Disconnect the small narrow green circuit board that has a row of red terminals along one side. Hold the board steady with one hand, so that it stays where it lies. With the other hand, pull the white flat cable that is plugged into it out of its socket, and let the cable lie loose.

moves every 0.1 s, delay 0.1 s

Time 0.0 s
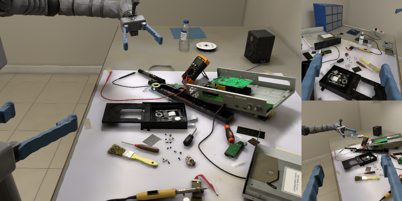C533 R450581360530515594595500469124e371629307 L494603509533525409406504467124e389581567

hold
R504502503500501500500 L503501497500499500500
R511506506499502501500 L508503493501498500500
R525513514498504501500 L517507485503496500500
R540521521497506502500 L527511477505494500500
R552526528497508502500e524508515 L534514470506492500500
R557529531497510503500e528509519 L539515466506491499500
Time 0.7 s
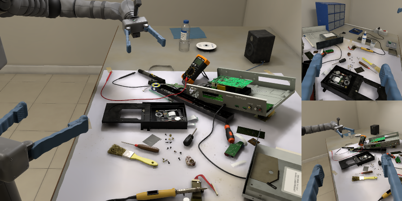C533 R456584364533517593594500466124e373630308 L498605505536527411407505464124e392583566

R559530532496511503500e529510522 L540515465506490499500
R559531532496511503486e530509523 L541515465506490499495
R560531532496511503500 L540515465507490500500
R560531532496511503466 L540515465507490500488
R560531532496511503500 L541516465507490499500
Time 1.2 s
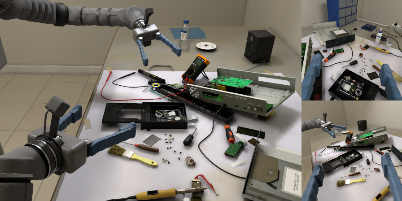C533 R479596376544523587589502454124e385633316 L514611491546534418412509454124e402590560

R560531532496511502464e532506531 L541516465507489499493
R560531532496511502500e533505535 L541516465507489499500
R560531533495511503475e533504537 L540515466506490499493
R560531533495511503500e533501538 L540516466506490499500
R560531532495511503475e533499539 L540517466506490499493
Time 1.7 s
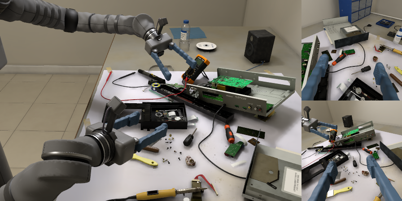C533 R503608389554529579582503443054e398635328 L530617477557541429419514443098e414594552

R560531532496511503500e532498541 L539518465507490500500
R560532532496511503476e531496542 L539519466507490500492
R559533532496511503500e531494544 L539521467507490500500
R558534531496511503486e530491545 L538523468507490499497
R557535531496511503500e530488543 L537525468507489499500
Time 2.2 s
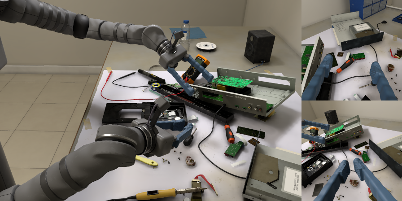C533 R527621402563535569573503432009e412634344 L546625463565546440427520435083e428597539

R556537531495511503500e531484536 L536528469507489499500
R556539530495511502500e531481536 L535530470507489500500
R554542529495511502500e532477532 L534533471507490500500
R550541526496510502500e531475531 L532532474506490500500
R543538523497509502500 L528529477506491500500
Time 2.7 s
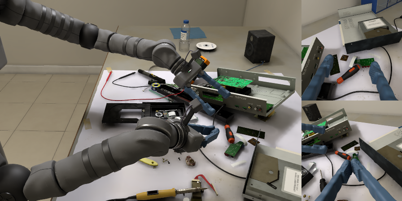C533 R550635415570542557563501422000e424627359 L561635451573551454436526428080e440601521

R534531517497508502500 L521524482505493500500
R523523512 L514518488504495500500
R514515507498504501500e511488510 L508512493
hold
hold
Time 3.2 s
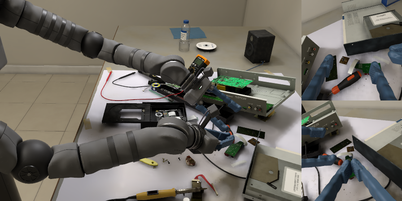C533 R563647422574545549555500417000e433619369 L569644444577553464443531424080e445603506

L501501500
R501500500
hold
hold
R503503503500502501500 L501501499500499500491
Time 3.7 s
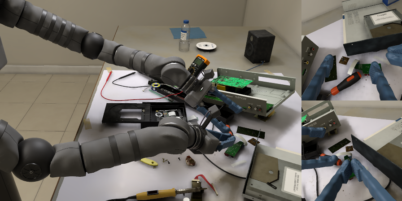C533 R563648422575546548554500416000e434618369 L570645443577553464443531424080e445603505

R506508507500504501500e505494508 L503502498500499500465
R510514513499507502500e509488515 L506505496499499500500
R512520517499509502500e513482518 L509507494499499500460
R513523519499510503500e518475515 L510509492499499500460
R512526516498510503500e523469510 L511509492499499500484
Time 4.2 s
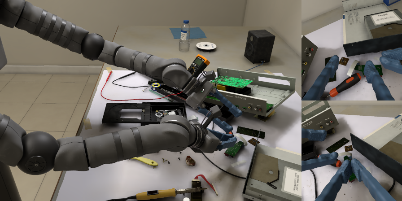C533 R566652426577547544549500413000e436615372 L571646442577553465444531423042e446603502

R509522510498509502500e522470506 L511511491
R506518502e516476504 L511512492499499500500
R503514498500504501500e510485504 L509514493499499501500
R501512498 L508514495
R499511500 L506512497499499500500
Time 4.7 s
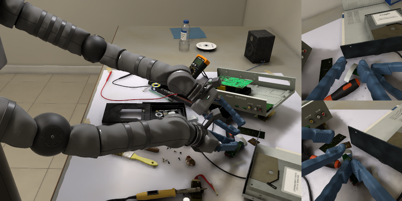C533 R569660430580550534540499408000e444605376 L575651439577553465444529422026e449602494

R498510500 L504511497499499500500
R497512499 L503509498
R496515498 L502507499
R496516498
L501503501
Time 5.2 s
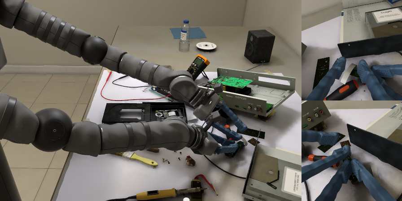C533 R570662430580549534539500408000e444603377 L577655438578552465445528421026e450601488

L501502500
hold
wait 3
L502502500
hold
hold
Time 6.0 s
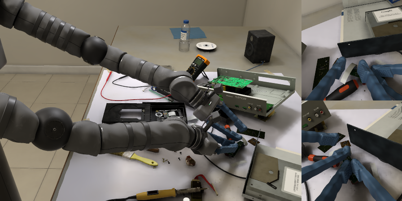C533 R570662430580549534539500408000e444603377 L577655438578552465445528421026e450601488

hold
L501502500
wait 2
R495518498 L504505499499500500503
R494521497 L507509499
R493523497 L509512500
R493525497 L509513501
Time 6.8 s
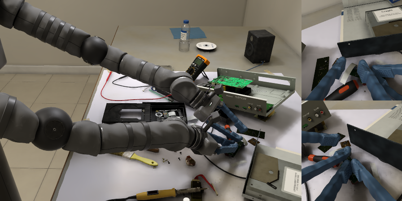C533 R570662430581548534539500408000e444603377 L578656438578552465445528421026e451600486

R493526497 L507512502
L504510502
hold
L502504501
hold
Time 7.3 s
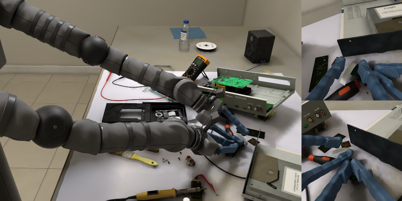C533 R570662430581547535540499408000e445602378 L579660438578552464445528421029e453597478

L502503500501500501471
hold
hold
hold
hold
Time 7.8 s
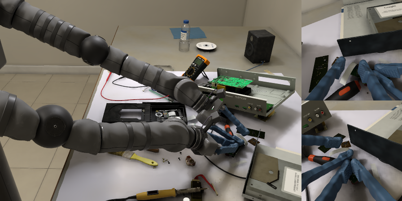C533 R570662430581547535540499408000e445602378 L580660438577553465445528421023e453597477

L501503499499500500500
hold
L502501498
L503500497
L504497496
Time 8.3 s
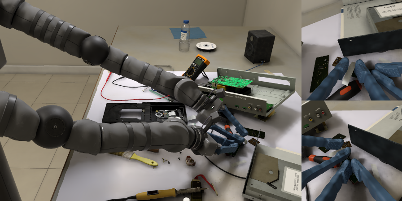C533 R570662430581547535540499408000e445602378 L580660439577552464445528422013e453597477

L505494494
L506491492
L505492494
L505491494
L504490494
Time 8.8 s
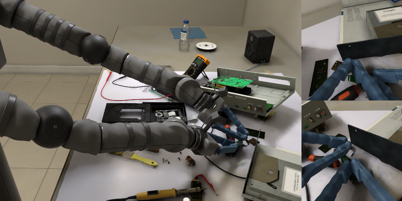C533 R570662430581547535540499408000e445602378 L581657436578552465445528421000e454595476

L504489495
L504489495
L504487496
L504486497
hold
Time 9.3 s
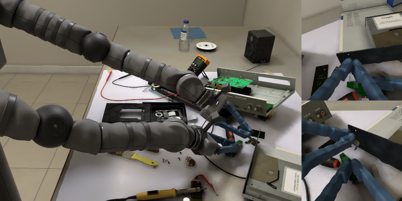C533 R570662430581547535540499408000e445602379 L582652434578552465445528421000e454594477

L502495499
hold
hold
hold
hold
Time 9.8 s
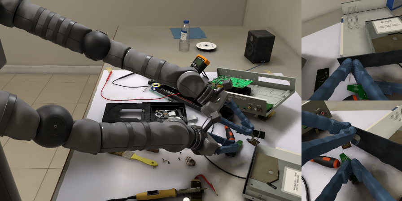C533 R570662430581547535540499408000e445602379 L582649434578552465445528421000e455593479

hold
R493521496 L498502504499499501500
R494517497 L493503507498498502500
R496512498 L484504515495495504500
R497509499 L474505519493493506500
R498508499 L468509521491492507500
L465514519490491508500
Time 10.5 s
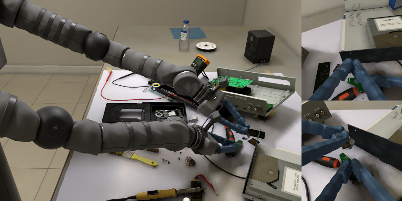C533 R570662430580548535540500408000e445602378 L578650437577554466448523418000e452598489

L466521512490491508500
L468527507490491508500
L475529503491492507500
L483527502493493506500
L490521500495495504500
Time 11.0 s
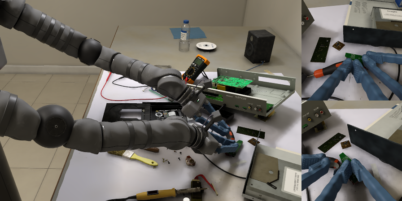C533 R570662430580549534539500408000e445602378 L565658442575557468457506410000e443609501

L495515499497496503510
L498509500498498502509
hold
hold
hold
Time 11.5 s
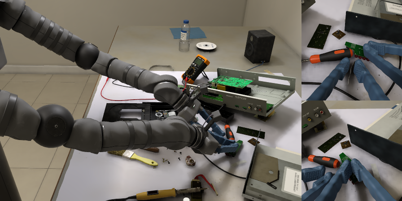C533 R570662430580549534539500408000e445602378 L562664442575559469462500408015e440612500

hold
hold
hold
L500500500
hold
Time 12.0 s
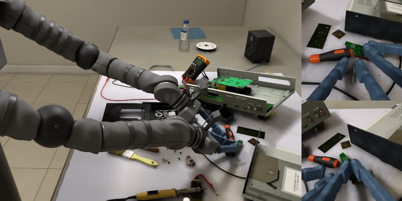C533 R570662430580549534539500408000e445602378 L562664442574559469461500408015e440612500

hold
hold
R498503499 L500494501501500501500
R499498500 L498486501501500502500
R499491499499500502500 L493470503502500505500
R499483499499500503500e502502481 L485459505503500507534
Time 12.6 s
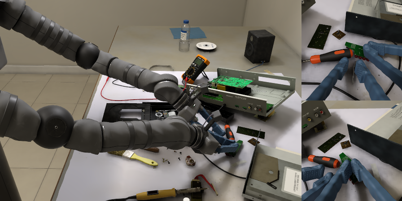C533 R570662430580550534539500408000e445602378 L562662443574560469462500408015e441611501

R495472497498500504500e506498465 L477455509504500509500
R490465495498500506500e510493455 L471459512504500509500
R482460491497500508540e512487444 L468465514504500509540
R472459486497500510540e513477437 L466468514503500509540
R465461481496500510540e513471435 L469473513503500508500
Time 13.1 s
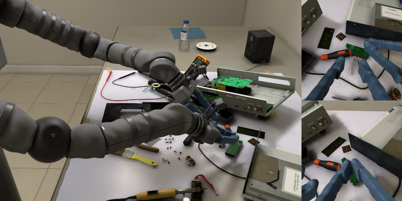C533 R568651429577555532539500408000e447601365 L554646446568568472462500408044e442604513

R462466479496499510540e509471441 L475479510502500506500
R466473481496499509540 L483487507502501504500
R475480486498499507529 L491493504501501503500
R484486491498499505500
L499499501500500501500
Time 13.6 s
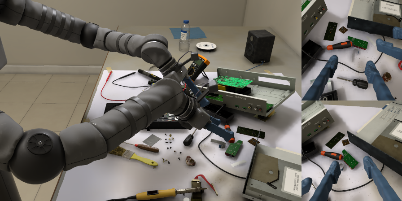C533 R555637422570565529539499408060e450592343 L544638450562574474462500408060e441599521

hold
R499498499500500501500
R500499500
hold
hold
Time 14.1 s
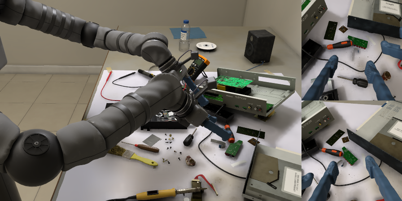C533 R553635420568567529539500408060e451590341 L544638450562574474462500408060e441599521

hold
hold
hold
hold
hold
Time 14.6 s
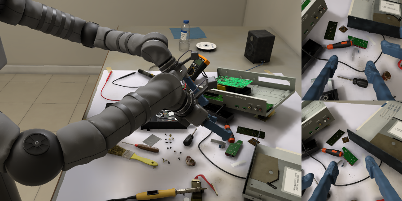C533 R553635420568567529539500408060e451590341 L544638450562574474462500408060e441599521

hold
hold
hold
hold
hold
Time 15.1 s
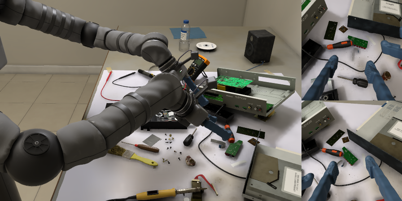C533 R553635420568567529539500408060e451590341 L544638450562574474462500408060e441599521

done
